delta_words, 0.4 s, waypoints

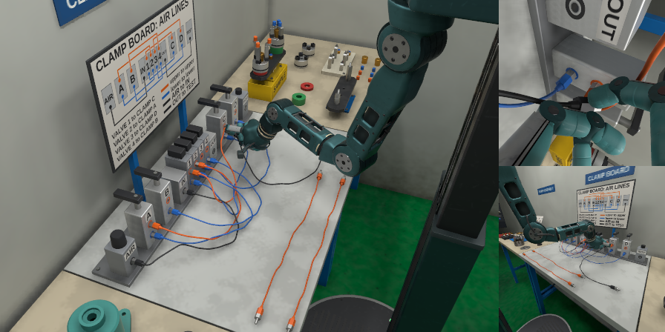R -48 886 1230, -65 43 62, -13 -87 47, 25, tips 0 29 106, 13 8 134, -15 9 136. Base. Camera 973, 0 64 77, 100 0 0

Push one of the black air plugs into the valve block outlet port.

R left 4 down 32 near 15 tipaway 0 close 15t500500500i490494492m512493491 B500500500
